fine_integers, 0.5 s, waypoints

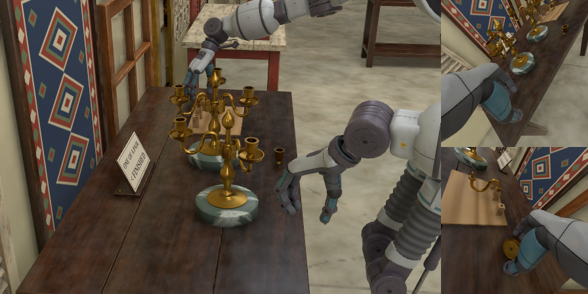R 715 -579 29, 1 2 -100, 54 84 2, 78, tips 22 8 153, 30 108 155, 6 106 154. L 312 407 136, -1 0 -100, -88 47 1, 50, tips 21 -23 153, 30 -93 154, 6 -93 154. Camera 371 1400 741, 12 -90 -43, -99 -14 1
71526,-57853,2893,-8912,-30116,-346,7821,2171,820,15345,2970,10791,15491,601,10571,15447,31157,40742,13633,16101,-26814,-92,4976,2106,-2299,15332,3003,-9297,15432,579,-9334,15429

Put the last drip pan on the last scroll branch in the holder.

71574,-57923,2219,-8917,-30139,-307,6342,2176,1456,15345,2965,10034,15490,606,9602,15451,31159,40734,13650,16099,-26818,-82,5001,2118,-2347,15332,2999,-9237,15447,581,-9366,15488
